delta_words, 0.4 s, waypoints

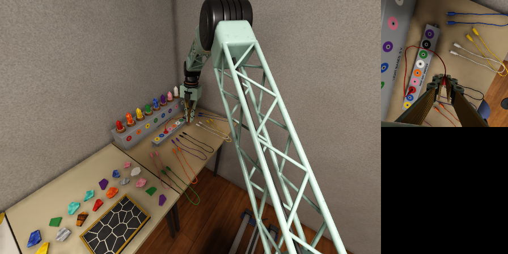R -6 650 871, -4 100 -8, 91 0 -40, 11. Base. Head -2 40. Camera 775, 0 64 77, 100 0 0

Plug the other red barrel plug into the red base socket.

R left 1 up 16 near 1 tipnear 1 close 11 B500500500
